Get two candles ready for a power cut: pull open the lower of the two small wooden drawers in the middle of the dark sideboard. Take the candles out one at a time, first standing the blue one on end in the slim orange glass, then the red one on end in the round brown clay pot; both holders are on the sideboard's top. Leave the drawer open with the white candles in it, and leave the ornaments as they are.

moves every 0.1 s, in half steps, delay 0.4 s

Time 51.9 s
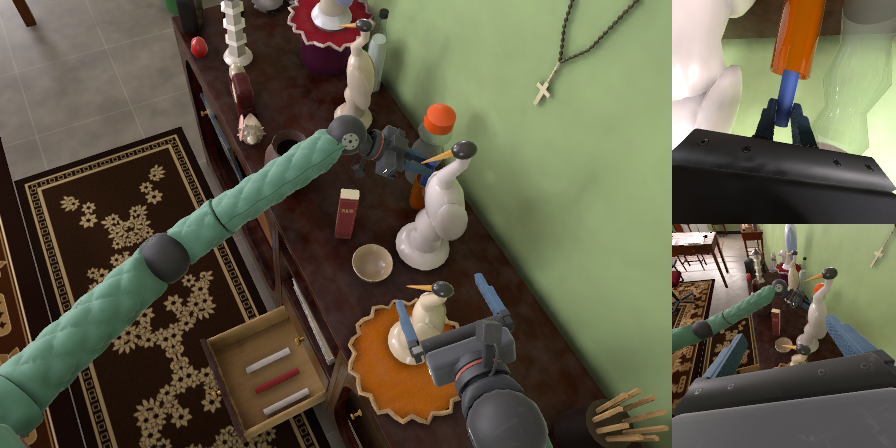C562 R549678319482537591593476528110e596738180 L572750425592538490511500599021e419779374

L498504499
L498506499
L496508499
L496508499
L498508499
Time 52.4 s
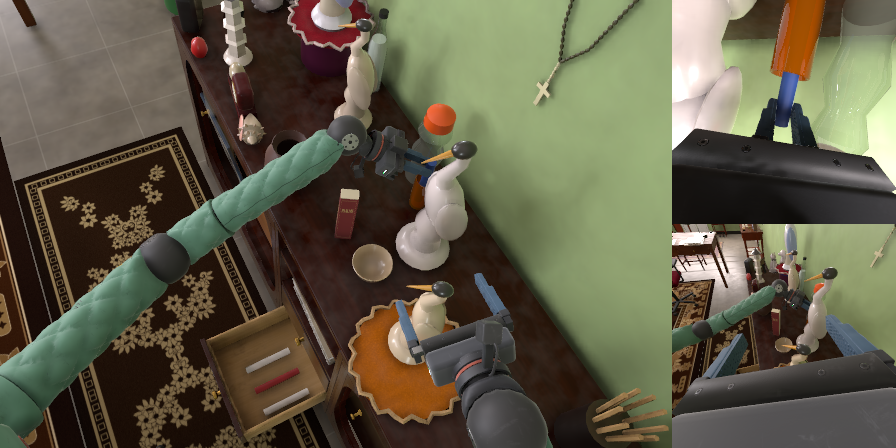C562 R549678319482537591593476528110e596738180 L572751425592538490511500599021e419779374

L497508497
L497508497
L498508499
L498500499
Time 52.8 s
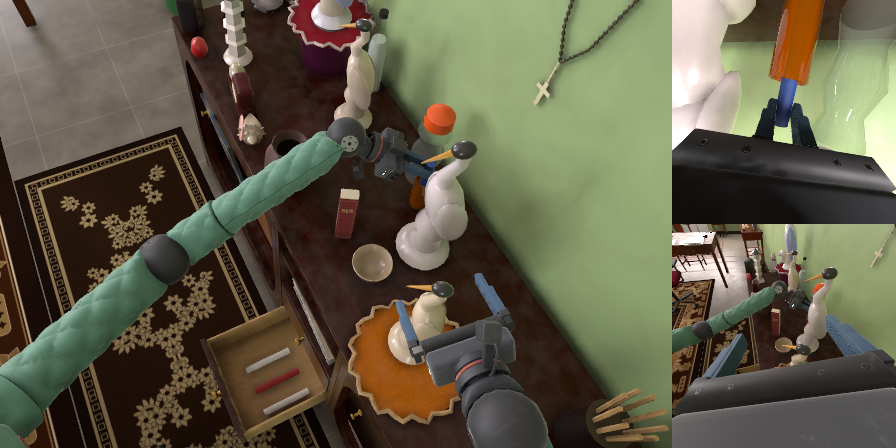C562 R549678319482537591593476528110e596738180 L572753425592538490511500599021e419780374

hold
hold
hold
hold
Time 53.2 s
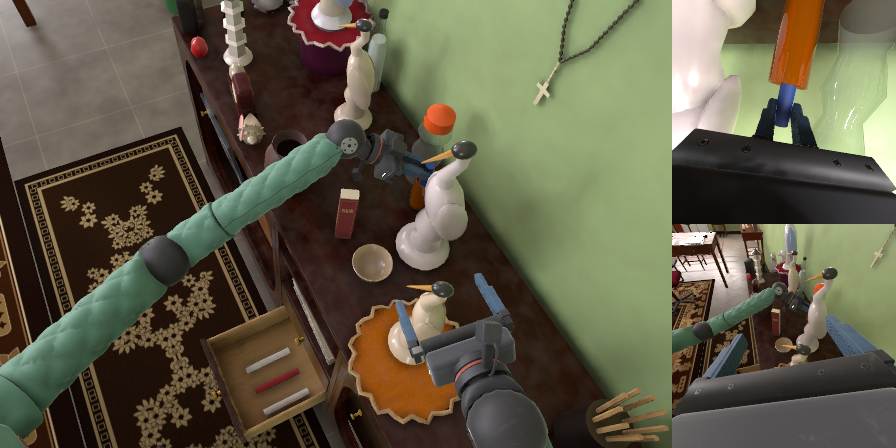C562 R549678318482537591593476528110e596738180 L572754425592538490511500599021e418781374

hold
L498500499500500500525
hold
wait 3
L495494497
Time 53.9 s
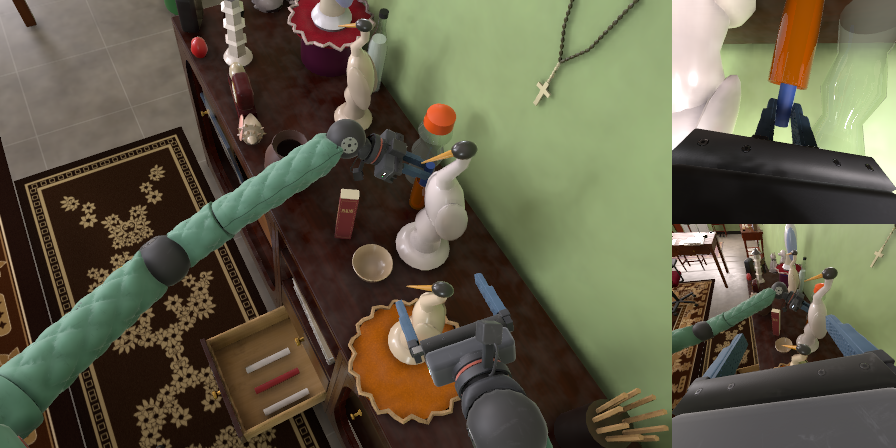C562 R549678319482537591593476528110e596738180 L572754425592538490511500599021e418781374

L493488498
L487478500
L481468500
L470456499
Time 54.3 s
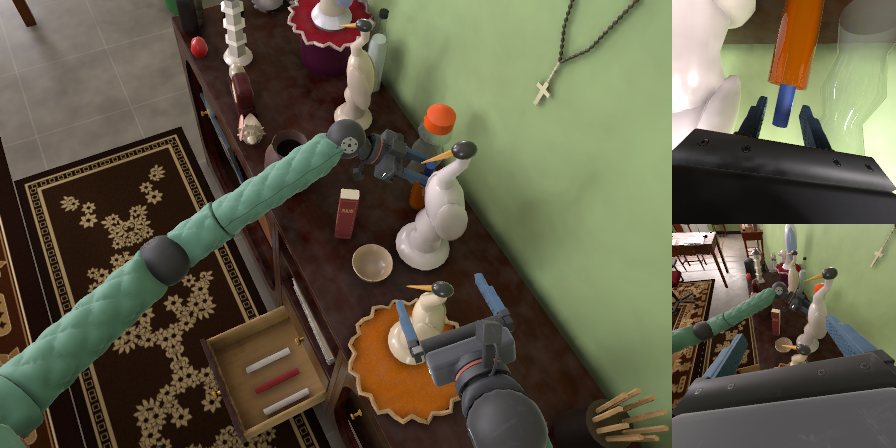C562 R549678319482537591593476528110e596738180 L572754425592538490511500599046e419781374

L458444498
L444438494
L434438489
L424442483
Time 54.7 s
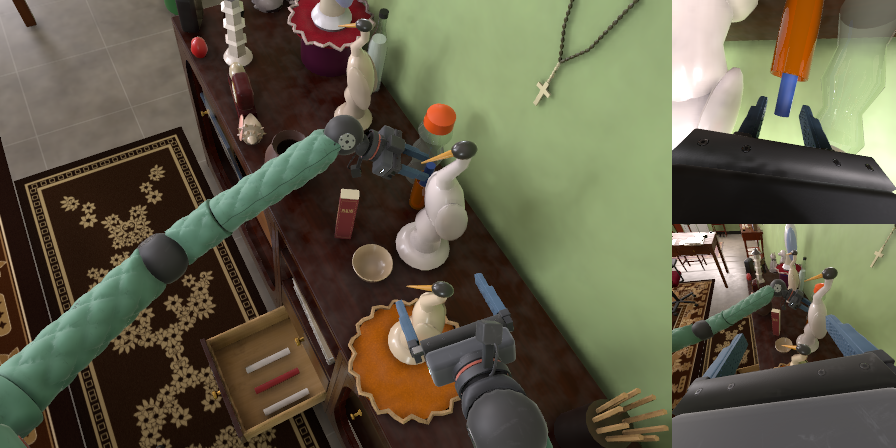C562 R549678319482537591593476528110e596738180 L570750425592538490511500599046e417780375

L415444476502502499500
L411456469502502501500e441502524
L410464465505502503500
L407476457509504503500
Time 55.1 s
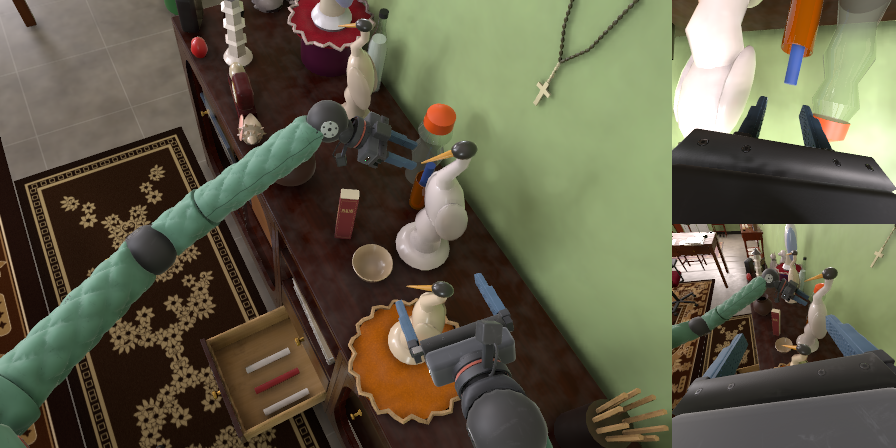C562 R549678319482537591593476528110e596738180 L558737424592538490510500599046e409778379

L410488452512506505500
L409500448517508507500
L413512447522512510500
L417522448527514513500
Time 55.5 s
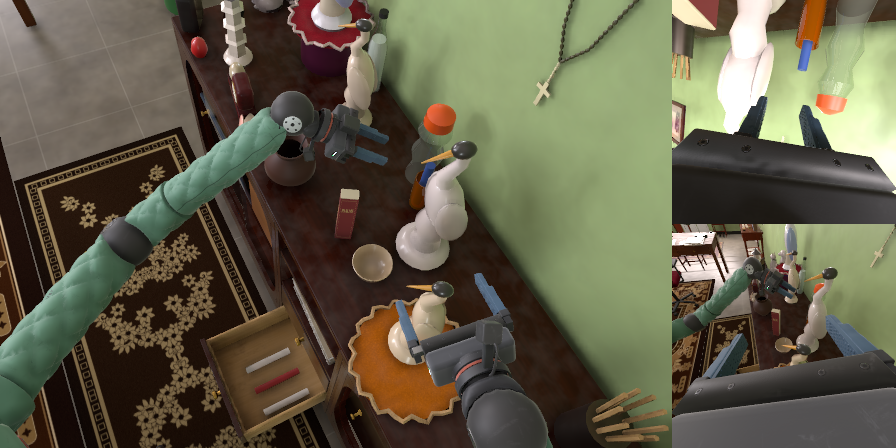C562 R549678319482537591593476528110e596738180 L539726418592539491511498599046e394780385

L417532446531514513500
L420540445532516515500
L423546446530518516500
L427552447530518516500
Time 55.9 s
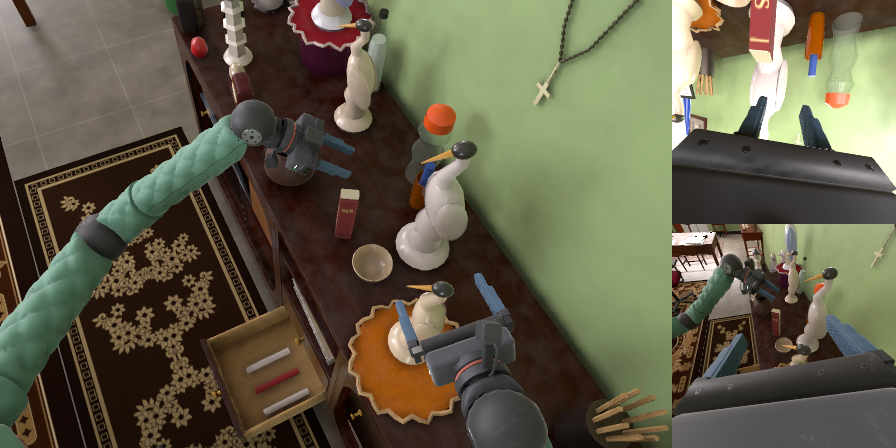C562 R549678319482537591593476528110e596738180 L520726407589545492516486598046e378783388

L430560448530518516500
L433564451527520515500
L435568451527522515500
L437572452527522515500
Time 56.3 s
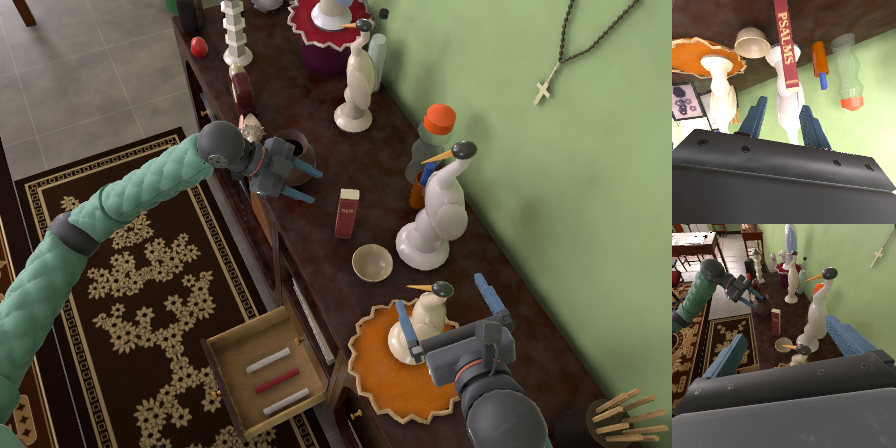C562 R549678319482537591593476528110e596738179 L503734395583556494529466589046e362785390

L440576454527522515500
L442578455527522515500
L445580456526522515500
L450582459523522514500
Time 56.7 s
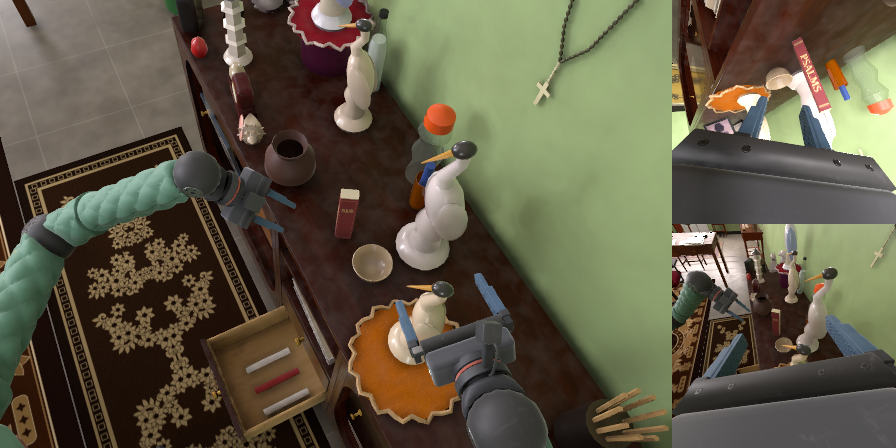C562 R549678319482537591593476528110e596738179 L489747384575566496545452575046e347788389

L452586460523524514500
L453588462523526514500
L455592463523526514500
L460594464523526514500
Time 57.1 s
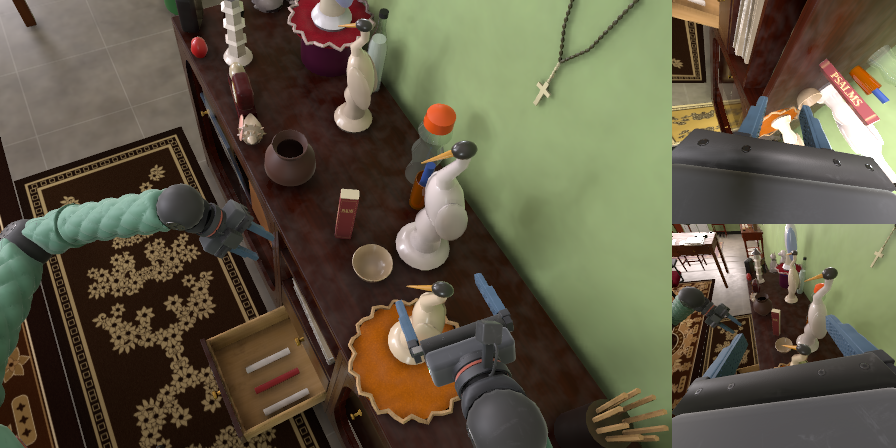C562 R549678319482537591593476528110e596738179 L476764375568574499562444556046e334792386

L462598465522526512500
L465596467521526513500
L465600467521528513500
L468602470521530513500
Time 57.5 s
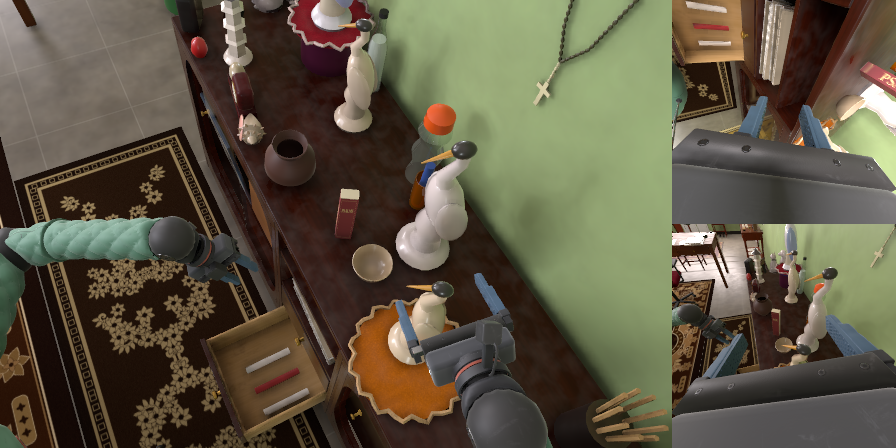C562 R549678319482537591593476528110e596738179 L467783366560580501576443532046e323796383

L472600471520530511500
L475604472520528511500
L479604473520528511500
L482604476518530511500
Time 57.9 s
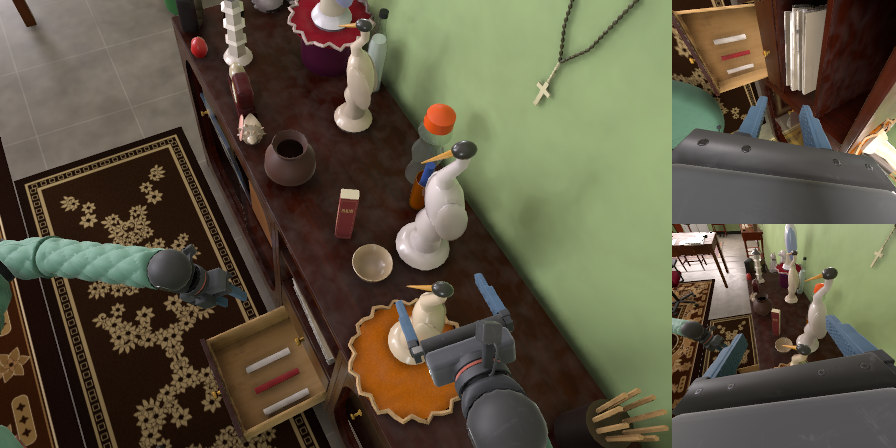C562 R549678319482537591593476528110e596738179 L459805359552585503585448506046e313801378

L485604477517530509500
L487606477517530509500
L489606478517530509500
L494606479517530509500
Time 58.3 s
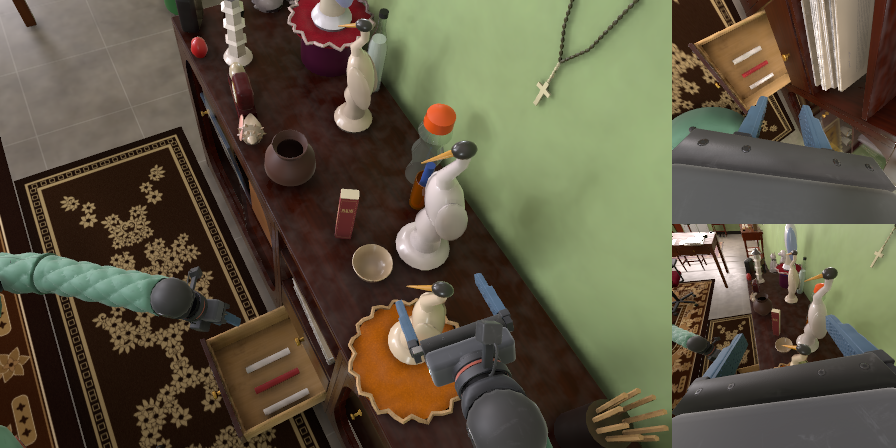C562 R549678319482537591593476528110e596738179 L454828353546589506587456479046e308806373

L498606480517530509500
L502604480517530509500
L505608482517530509500
L509604483515530508500e531530491
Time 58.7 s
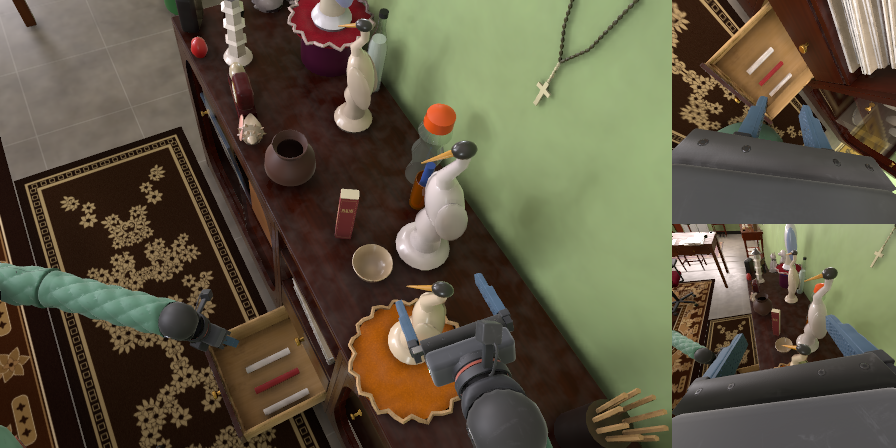C562 R549678319482537591593476528110e596738179 L451851348541591508582467453046e306811370

L514606483516530510500e538532493
L518602484515528508500
L521602485515526508500
L525602486512522507500
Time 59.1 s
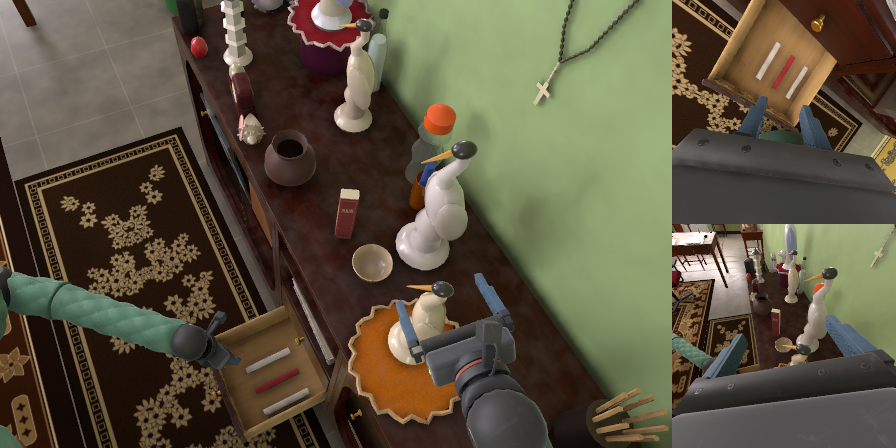C562 R549678319482537591593476528110e596738180 L452874344536593511571480432046e310816368

L526602490508518506500
L525604492506512505500
L524604495505508503500
L520596498
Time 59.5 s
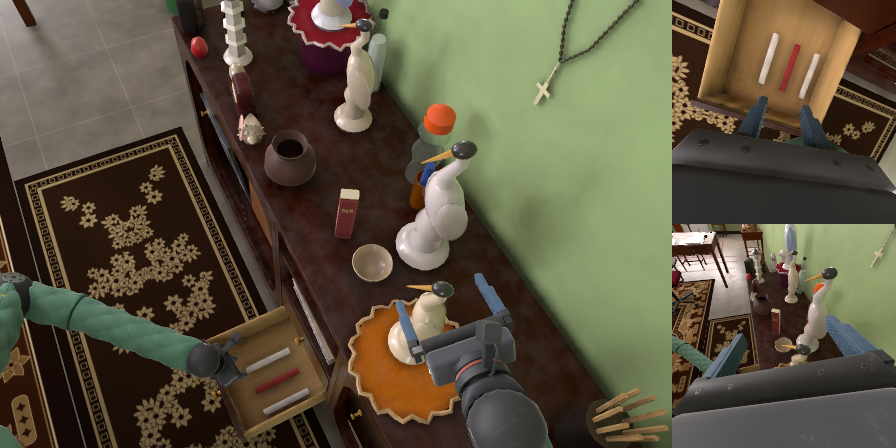C562 R549678319482537591593476528110e596738180 L456897341532594514555494417046e319823366

L517590501502502499500e529538472
L513574502
L509562501
L506542505
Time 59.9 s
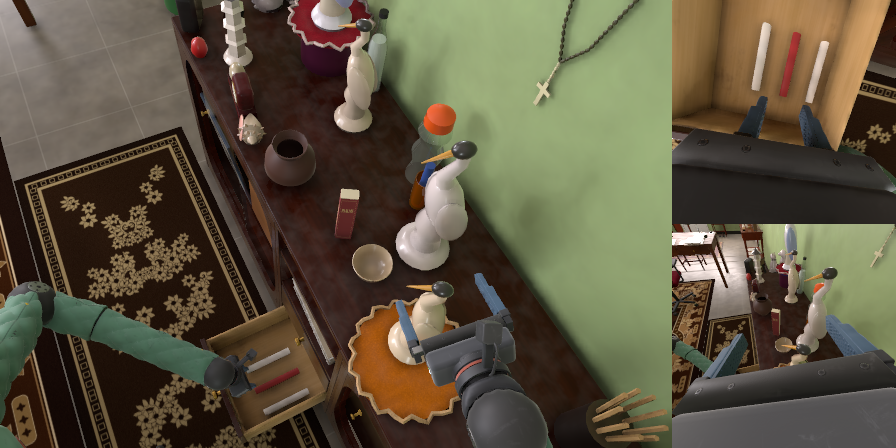C562 R549678319482537591593476528110e596738180 L461920339530594515546500411046e330831363

L502526501
L502512499
hold
hold
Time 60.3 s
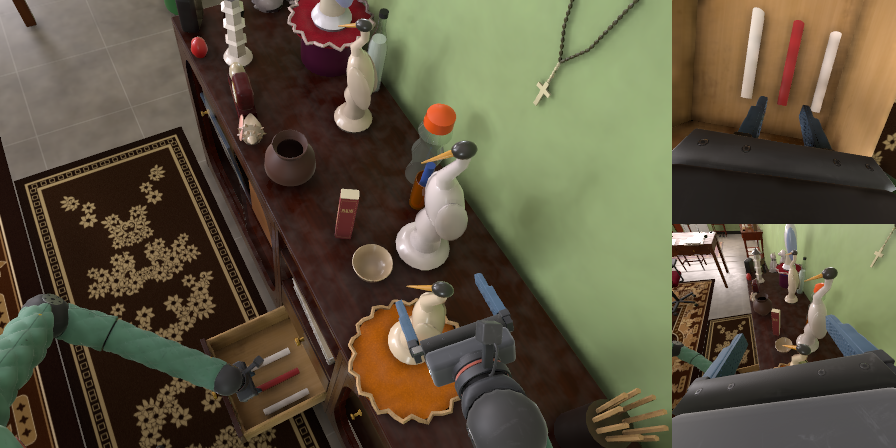C562 R549678319482537591593476528110e596738180 L465937340530594516545501411046e335838357

hold
hold
hold
L502502501
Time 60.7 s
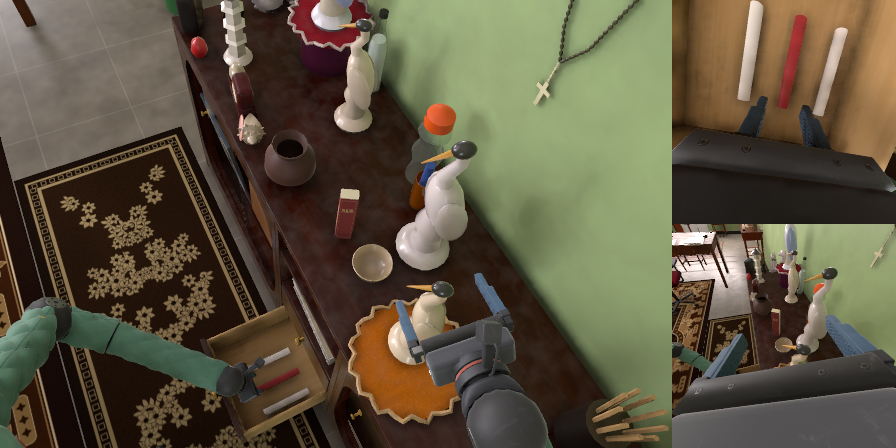C562 R549678319482537591593476528110e596738180 L465941340530594516545500411046e337839356

hold
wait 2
L502506499
L504514501499500498500
L507528502501500496500
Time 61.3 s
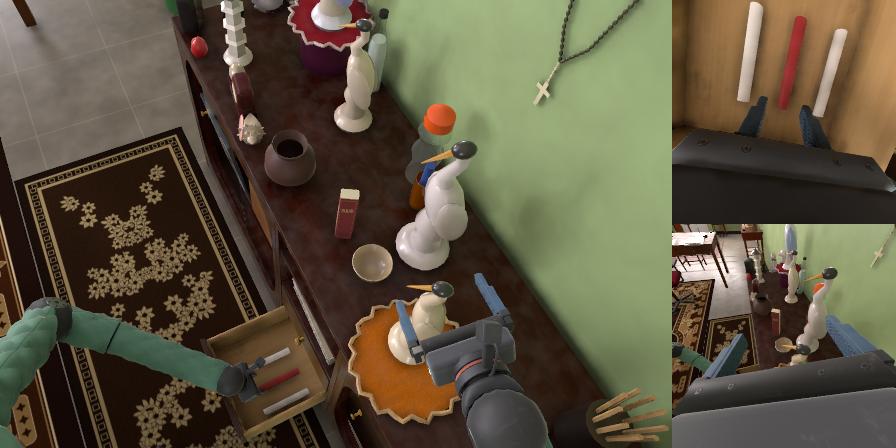C562 R549678319482537591593476528110e596738180 L465941340530594516545501411046e337839356

L509538503
L511544501501500498500
L511546501501500496497
L508542500
L502536501
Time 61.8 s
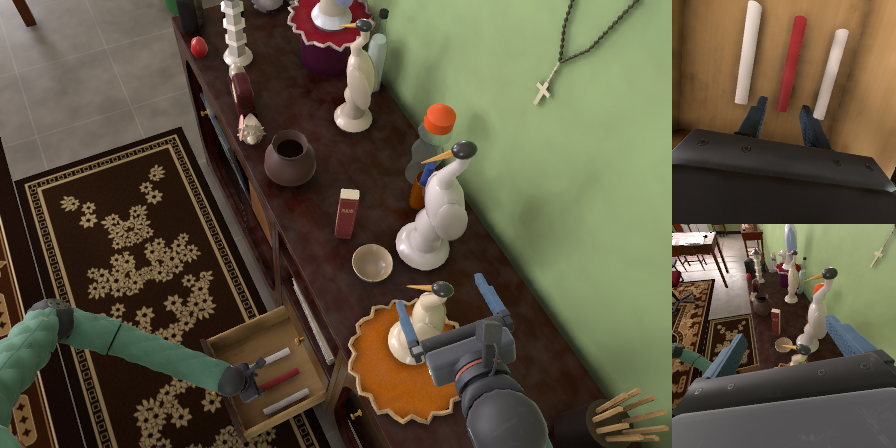C562 R549678319482537591593476528110e596738180 L467944340531594516545500411046e338840355

L500530500502500499500
L500524500502500499497
L499516498
L500510500
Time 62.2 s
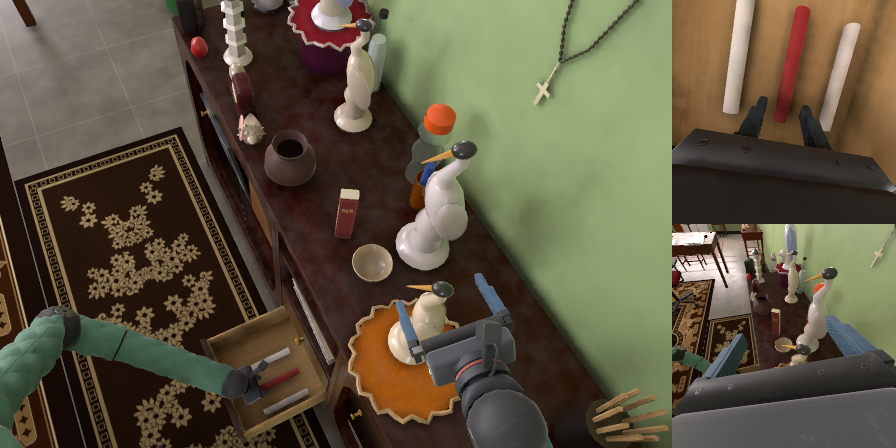C562 R549678319482537591593476528110e596738180 L469953341533593516545499411046e342844352

hold
hold
L500500500500500500460
hold
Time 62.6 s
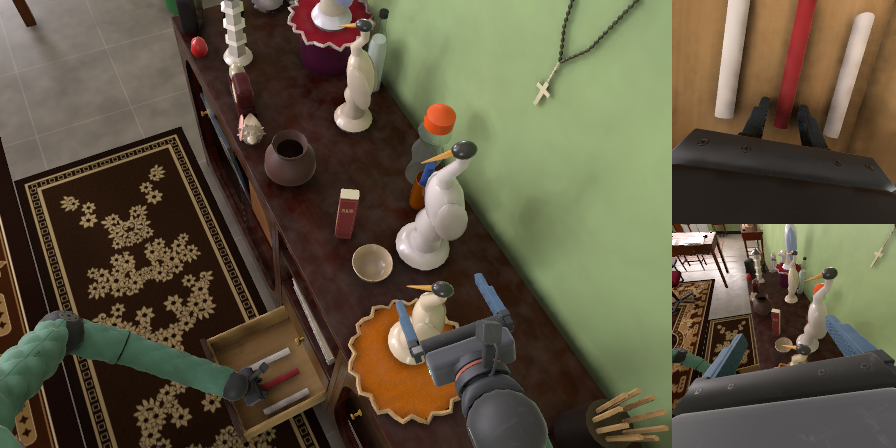C562 R549678319482537591593476528110e596738180 L469959341534593517545500411040e343846350

hold
hold
hold
hold
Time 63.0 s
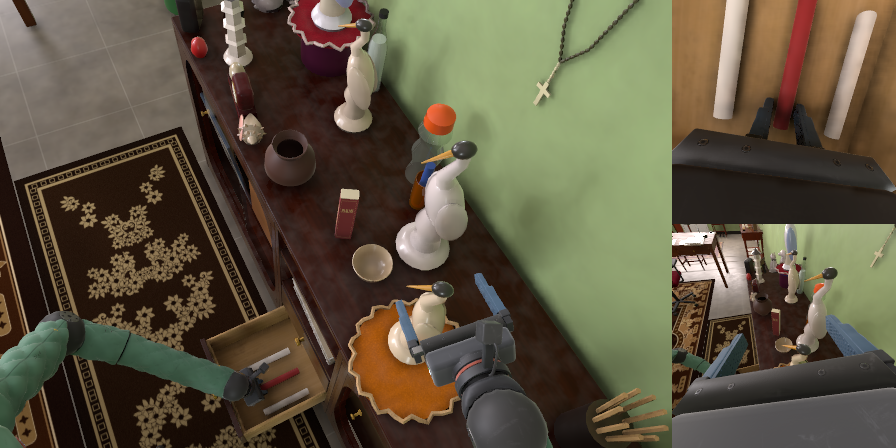C562 R549678319482537591593476528110e596738180 L469959341533593517545500411021e344846350

L498496499
L498490499
L500482500
L500472500
L498458501
L496444499
L492430500
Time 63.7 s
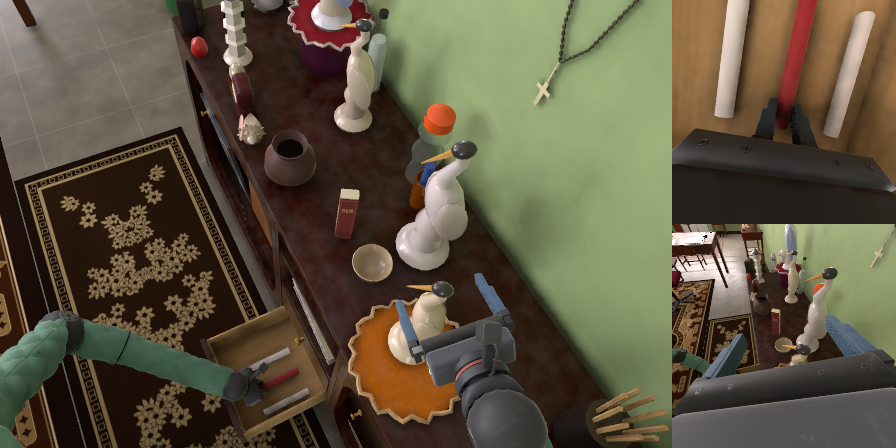C562 R549678319482537591593476528110e596738180 L469958341533593517545500411021e343846350

L486420502499498498500e468472524
L482412503498496499500e461470522
L477406507497494497500
L474404510494490495500
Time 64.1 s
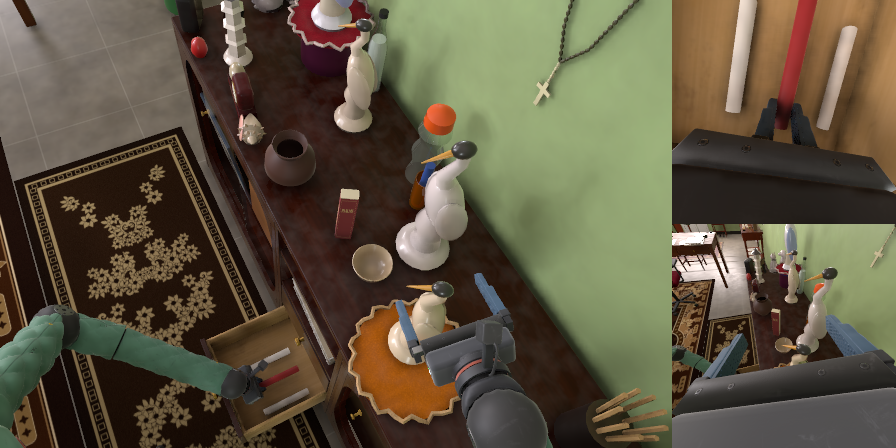C562 R549678319482537591593476528110e596738180 L468949341533593517545500411021e340842353

L471402513492486494500
L472400517489480493500
L470398519488476493500
L470400524485472492500
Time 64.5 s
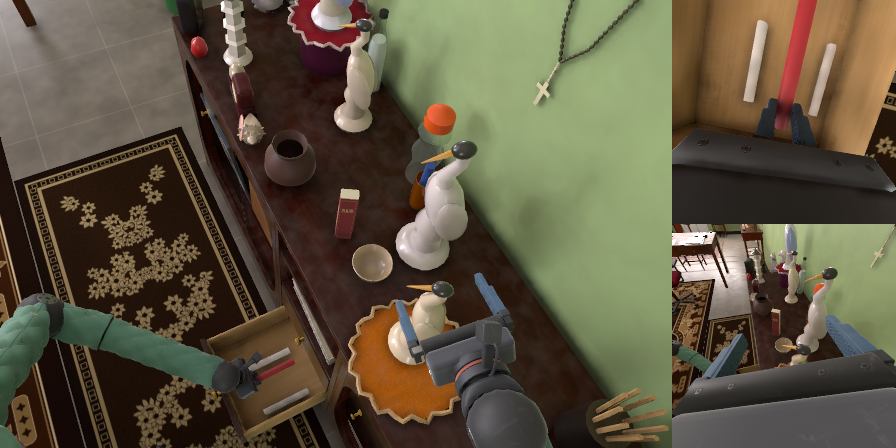C562 R549678319482537591593476528110e596738180 L464929342534593517548498412021e331835359

L471402528484472490500
L472400532483470491500
L474402531483470491500
L474404533483470491500
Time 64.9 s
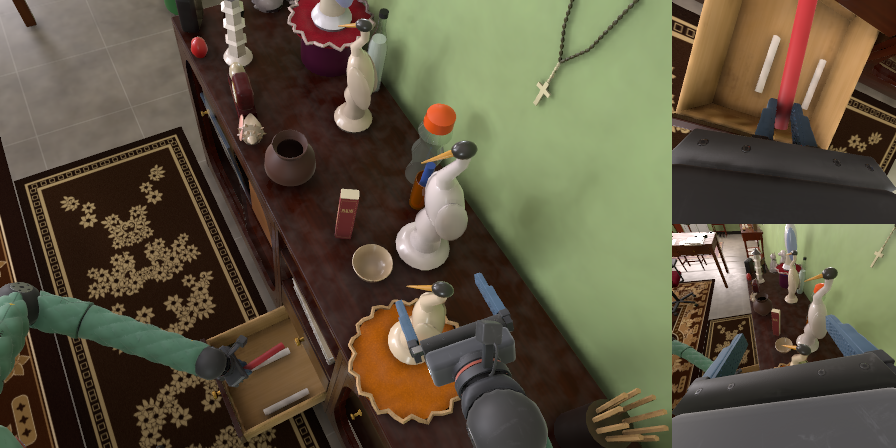C562 R549678319482537591593476528110e596738180 L458907345536592515560489421021e319827362

L476402537483470491500e459468504
L478404538483472493500e466470506
L479400540483470493500e469464509
L483402541483470491500
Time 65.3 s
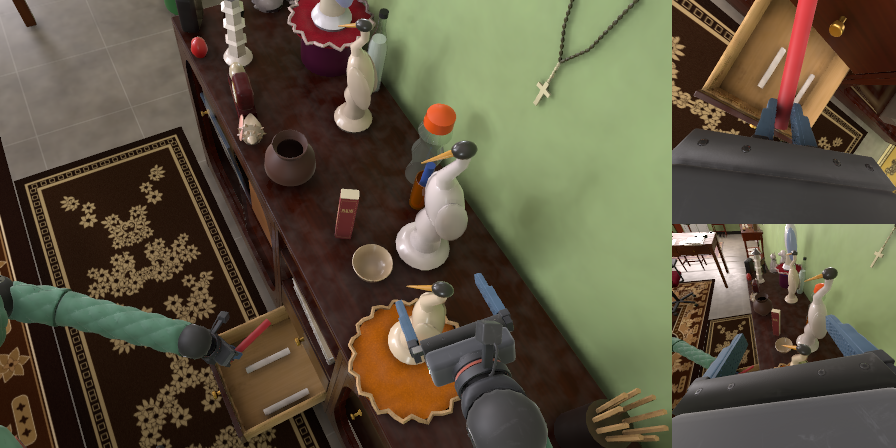C562 R549678319482537591593476528110e596738179 L452885351540591511575475438021e307820364

L485404540481470491500
L486402542481470493500
L488400541481472493500
L490404543481472493500
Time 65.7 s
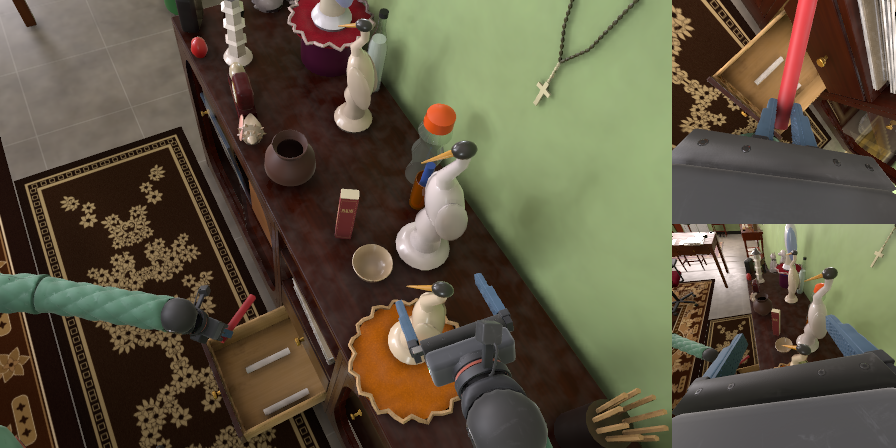C562 R549678319482537591593476528110e596738180 L447863360543590509585464461021e298812365

L491402545481470491500
L494404542481472491500
L494402544481472493500
L499404544479472494500
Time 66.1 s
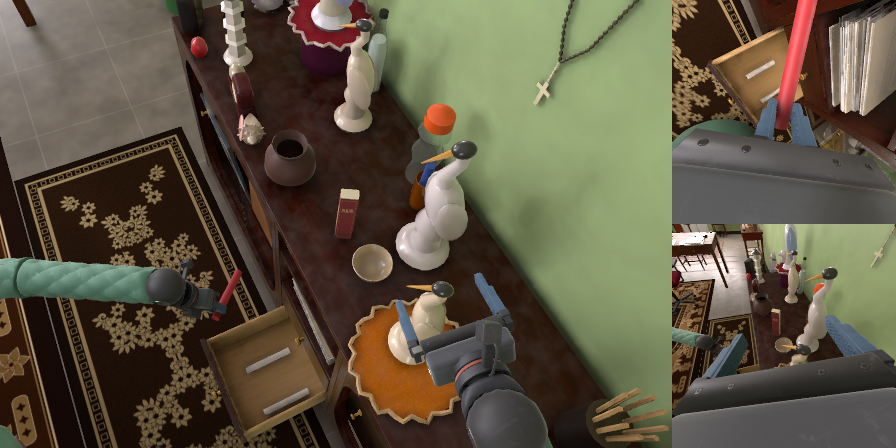C562 R549678319482537591593476528110e596738179 L444841369546588506588455487021e293804367

L501400546479472494500
L503404543479472494500
L505402544479472494500
L509402543479472494500
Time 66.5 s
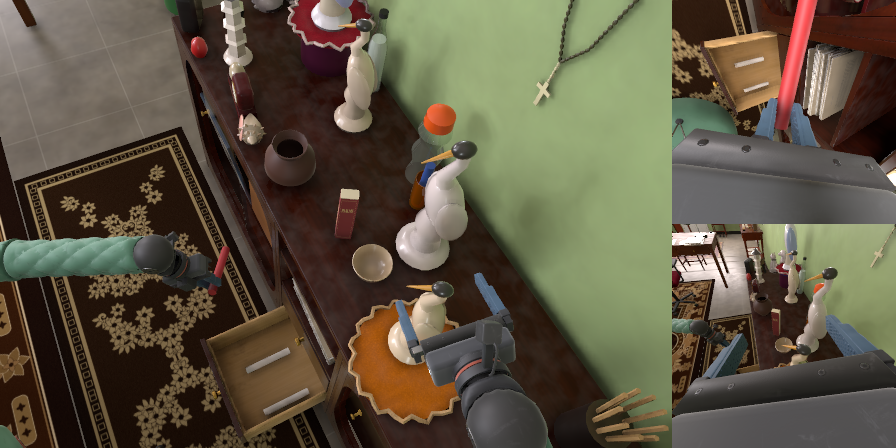C562 R549678319482537591593476528110e596738179 L443819379550587503586450513021e292796370

L513400544477472492500
L515404542477474494500
L517404541479474494500
L523402541477472494500
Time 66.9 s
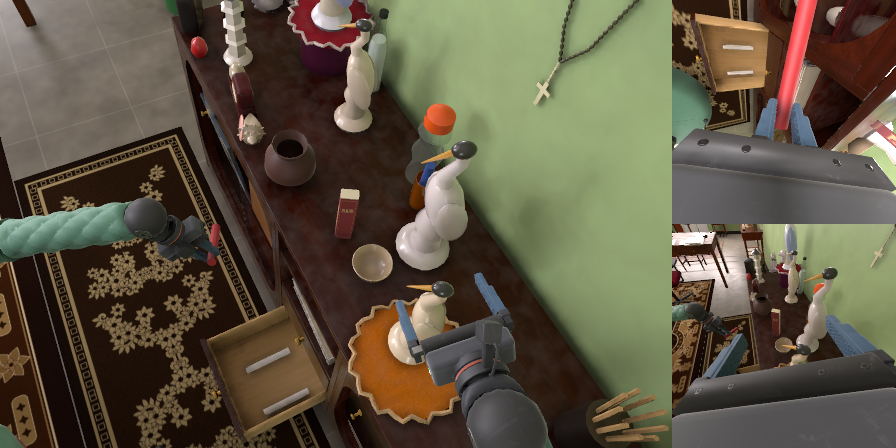C562 R549678319482537591593476528110e596738179 L444797389553585501577451540021e295789375

L525404541477472494500
L529404539477474494500e551456530
L531404539475474495500
L536406537475474495500
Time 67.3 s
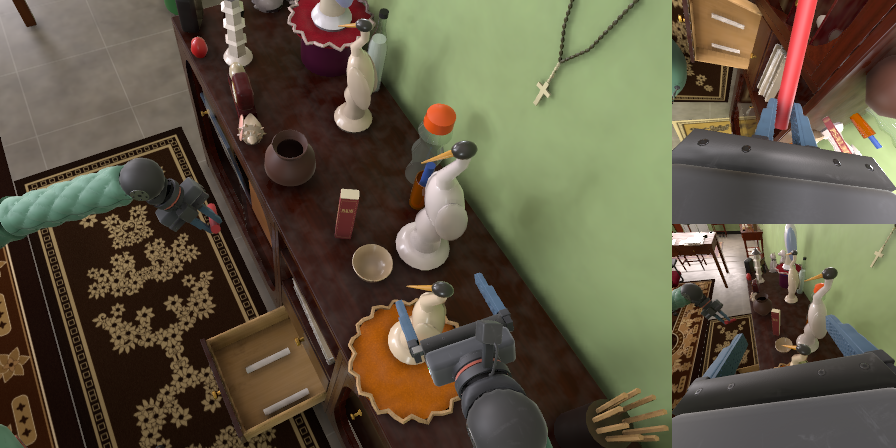C562 R549678319482537591593476528110e596738179 L447775398557582498564456563021e302782381

L544408535475474495500
L549412531475474495500
L552414528475474495500
L553422524478476496500
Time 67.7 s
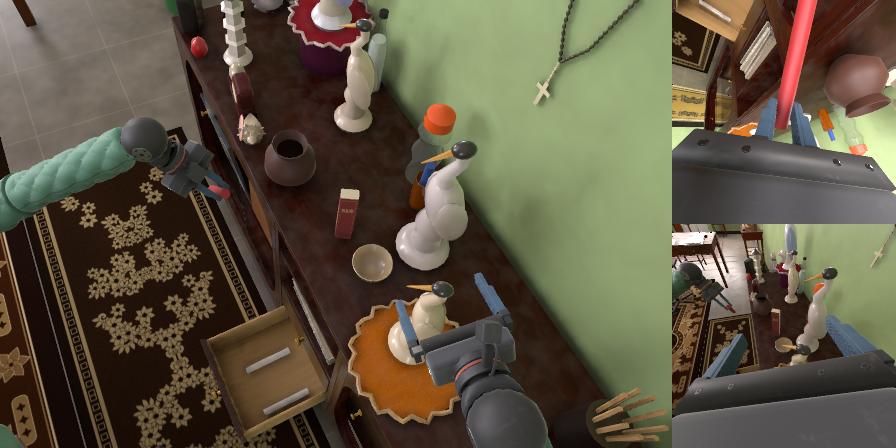C562 R549678319482537591593476528110e596738179 L454754408561579495548468582021e313773387

L554430521480480496500
L546446515482484497500e558460512
L536458510487486498500
L525470505491490497500
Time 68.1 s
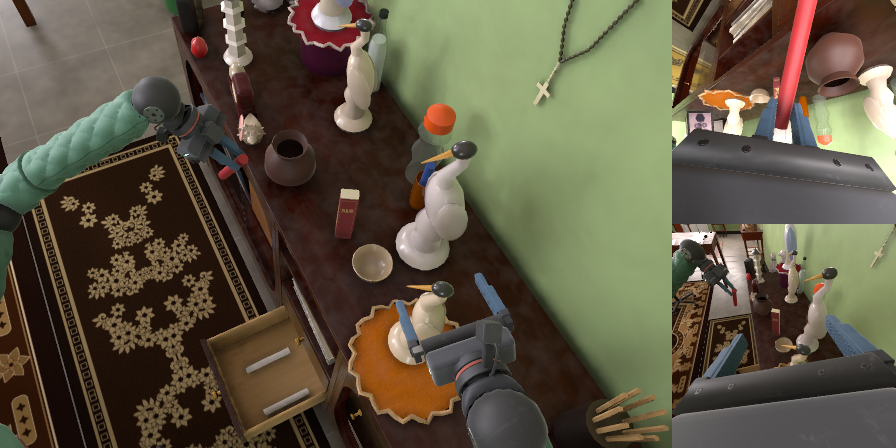C562 R549678319482537591593476528110e596738179 L465734415565576492530484594021e328763393

L515484502495494497500
L504492501
hold
hold
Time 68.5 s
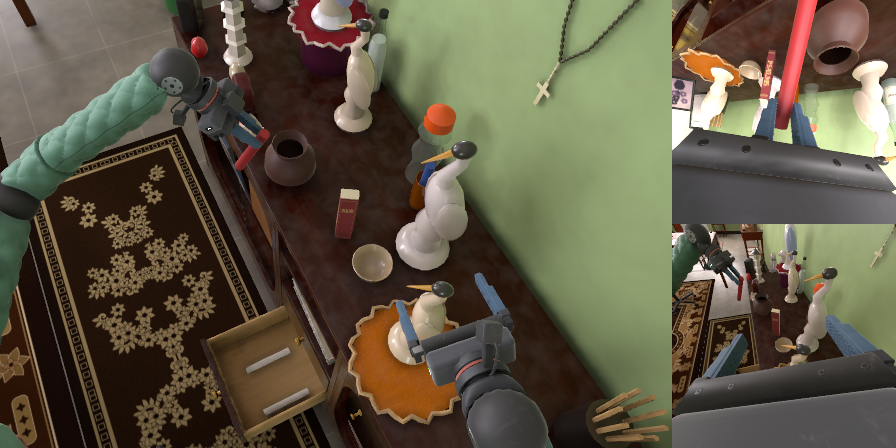C562 R549678319482537591593476528110e596738179 L476721419567574490517498599021e340754396

L498502499
hold
hold
L497500497
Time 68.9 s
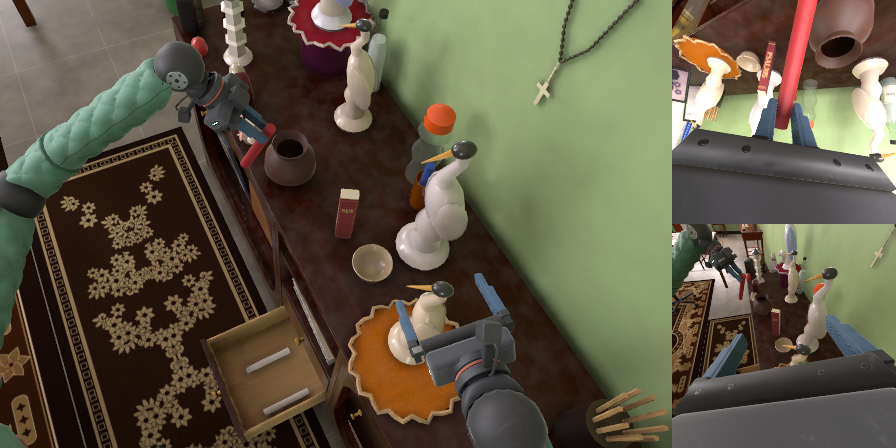C562 R549678319482537591593476528110e596738179 L478719419568573491514500599021e342753396

L495500497
hold
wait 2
L501498502499498498500
L503496510498496494500
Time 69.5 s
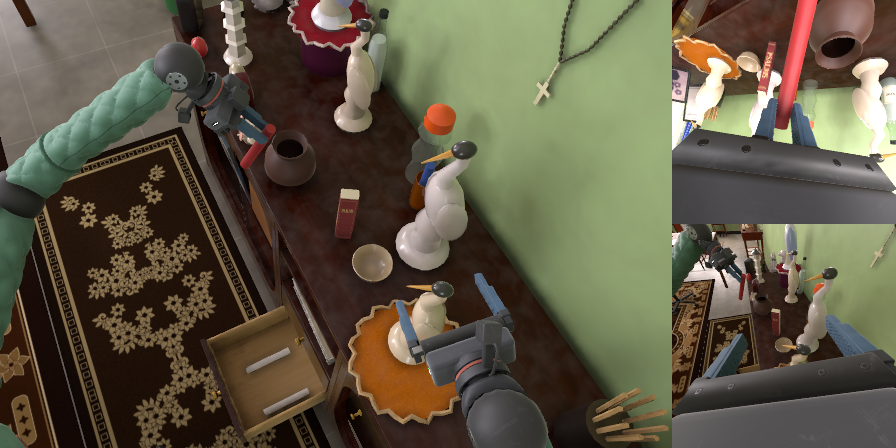C562 R549678319482537591593476528110e596738179 L478719419568573491514500599021e342753396

L508492519499494490500
L513488528499492484500
L519484536499488477500
L524482545500484473500
L526480551499484471500
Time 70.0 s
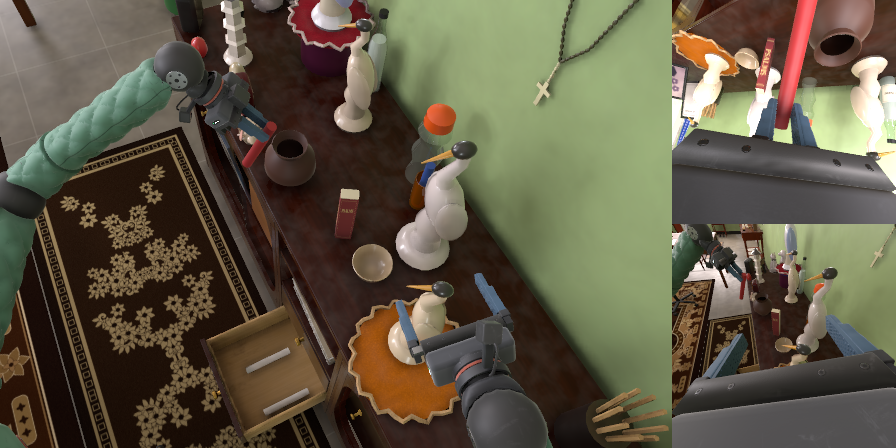C562 R549678319482537591593476528110e596738179 L479718421570571491512500599021e342753396

L525480553499484471500
L522490545500484473500
L517502537501486477500
L513516529501490483500
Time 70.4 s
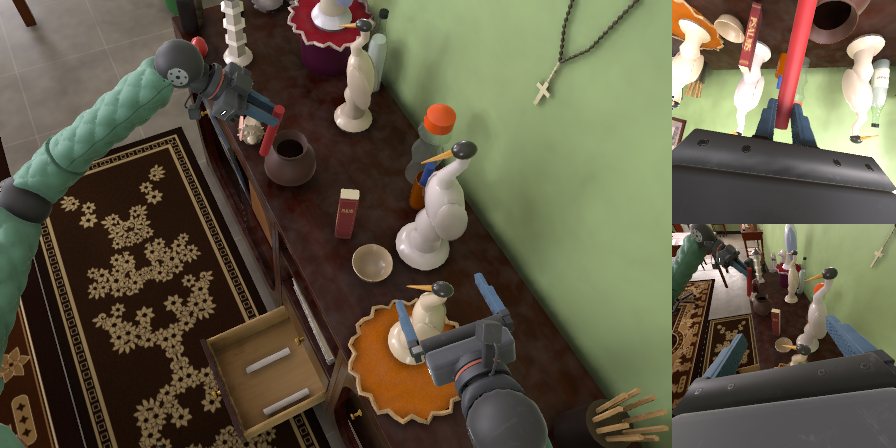C562 R549678319482537591593476528110e596738179 L484715430582557498503499600021e344758396

L508528519501494489500
L502540508500496494500e498530494
L499552502e491534492
L496556499499500498500e491534492
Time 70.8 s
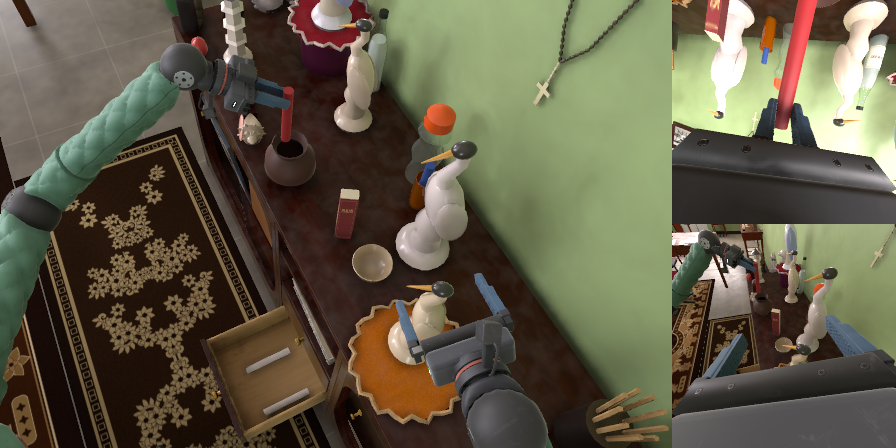C562 R549678319482537591593476528110e596738179 L489714440591542507492500600021e347765395

L498556499
L498556499
L498560499
L498558499
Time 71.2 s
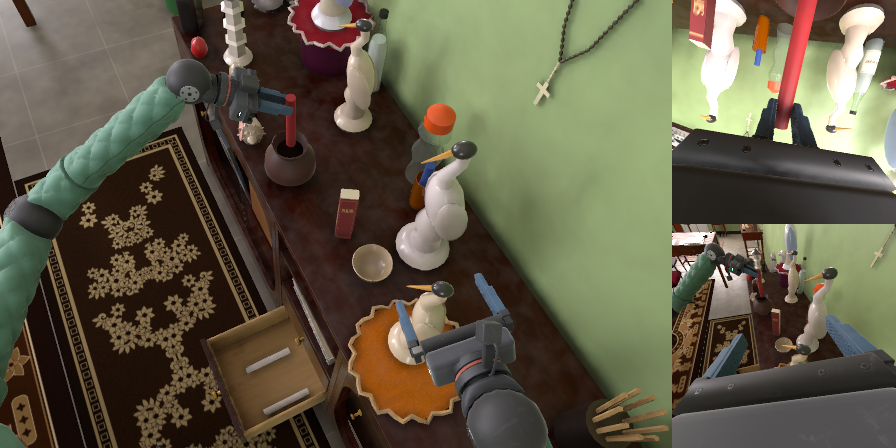C562 R549678319482537591593476528110e596738179 L490723442592538510490500599021e345773393

L497558497
L497552497
L498550499
L498540499
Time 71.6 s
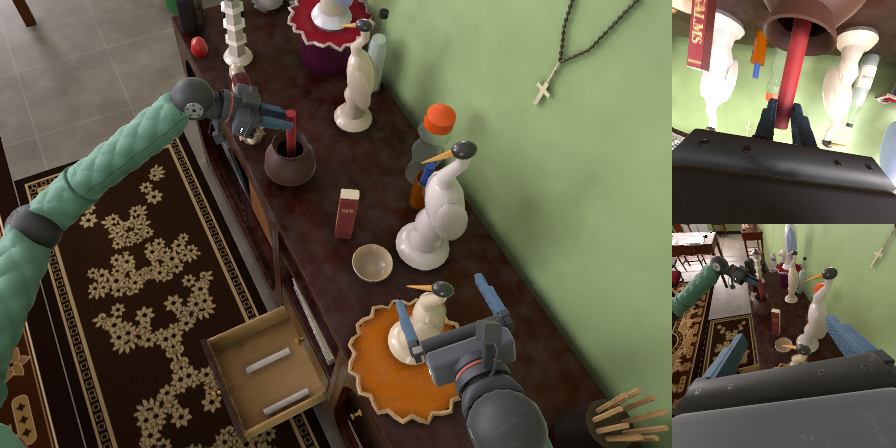C562 R549678319482537591593476528110e596738179 L490736442592538509490501599021e343780391

L498532499
L498522499
L498514499
L498506499
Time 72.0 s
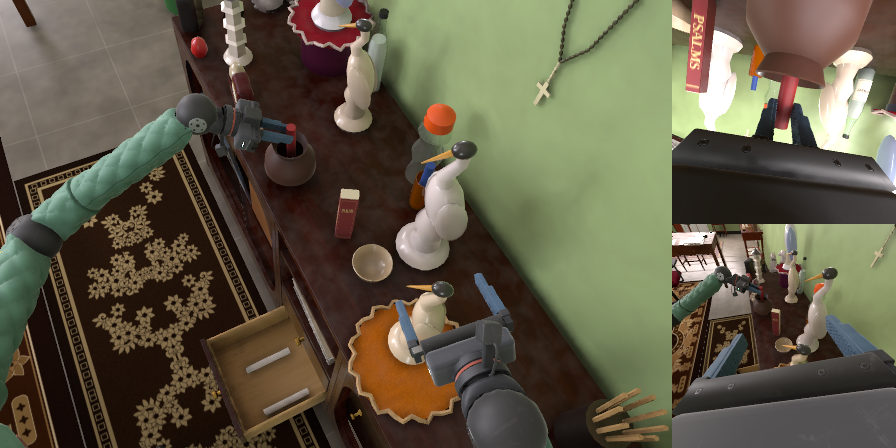C562 R549678319482537591593476528110e596738179 L490747442592538509490501599021e341788389

hold
hold
L498500499
L498504499
